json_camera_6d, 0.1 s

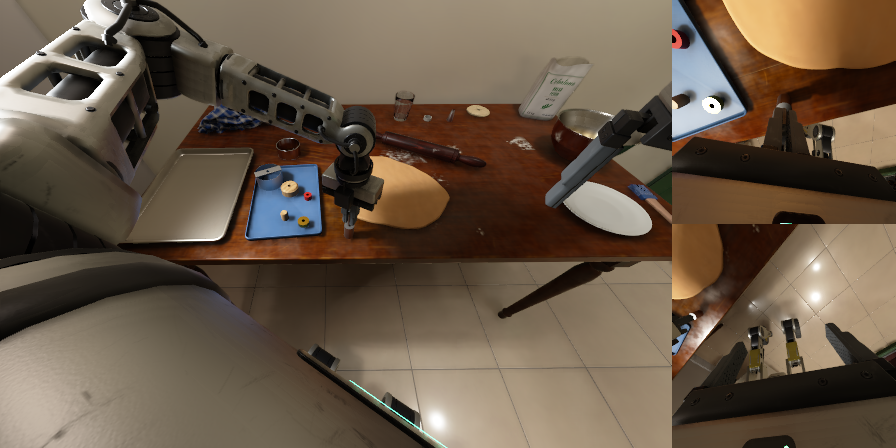R 293 -9 223, 0 62 78, 86 40 -31, 110. L 32 -14 515, 0 62 78, 87 38 -31, 7. Head 30 52. Camera 1223, 0 -62 -78
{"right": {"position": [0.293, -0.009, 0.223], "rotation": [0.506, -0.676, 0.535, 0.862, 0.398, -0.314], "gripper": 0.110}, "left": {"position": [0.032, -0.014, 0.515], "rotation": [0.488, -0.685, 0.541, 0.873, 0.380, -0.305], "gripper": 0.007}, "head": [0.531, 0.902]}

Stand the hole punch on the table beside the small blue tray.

{"right": {"position": [0.292, -0.009, 0.223], "rotation": [0.506, -0.676, 0.535, 0.862, 0.397, -0.313], "gripper": 0.110}, "left": {"position": [0.031, -0.014, 0.515], "rotation": [0.488, -0.685, 0.541, 0.873, 0.380, -0.306], "gripper": 0.024}, "head": [0.528, 0.902]}
